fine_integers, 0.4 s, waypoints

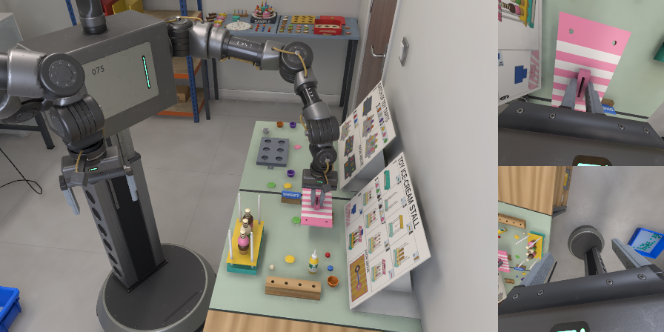R 415 -259 436, 0 0 -100, -47 -88 0, 110. L 580 357 95, 1 0 -100, -83 -55 -1, 17. Base. Camera 1069 -507 1019, -53 58 -62, 74 67 -2
41504,-25891,43634,-30469,7645,18,11000,57989,35695,9468,-27655,14857,-109,1692,0,0,0

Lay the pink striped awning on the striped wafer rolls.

41507,-25940,43618,-30486,7506,11,11000,55243,27963,16323,-27597,15056,-2,46,-40,0,-1
